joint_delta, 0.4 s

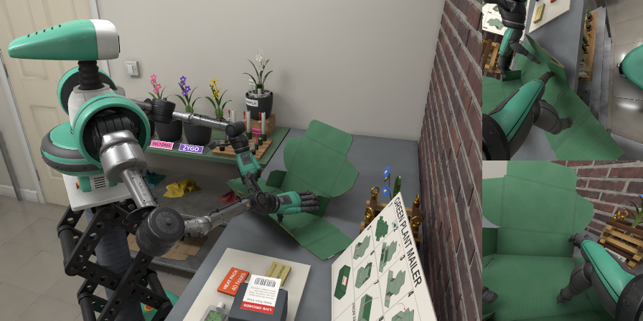R joints 2 55 -20 102 21 -23 68, 535 -305 889, 42 39 -82, 90 -30 31, 96, tips -5 -3 122, 24 130 107, 0 132 107, -13 131 104, -31 125 84. L joints 65 10 -78 71 72 -65 -43, 481 -86 887, 16 20 -97, 11 97 22, 96, tips 15 -21 125, 26 -143 97, 3 -156 99, -9 -32 67, -20 -34 62. Torso joints 331. Base. Camera -122 -1234 1650, 40 80 -45, 88 -47 -4

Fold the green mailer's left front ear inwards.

R501495492486499516494500t494496497i495500500m506496502r500500501l500501499 L479578537547540485513500t500500500i503499499m501499499r500500500l501500500 B500500500
